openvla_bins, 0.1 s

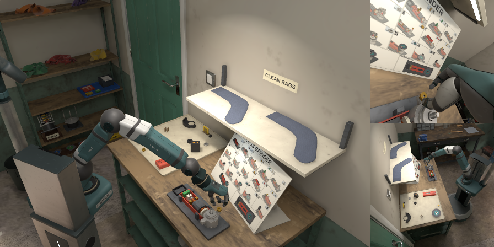R 148 349 1367, 7 84 53, 97 6 -23, 15, tips 15 26 124, 15 68 126, 7 43 74. Base. Camera 1139, -2 -84 -54

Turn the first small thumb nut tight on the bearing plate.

128 128 128 128 128 128 51 128 124 129 128 132 129 127 128 132 128 128 128
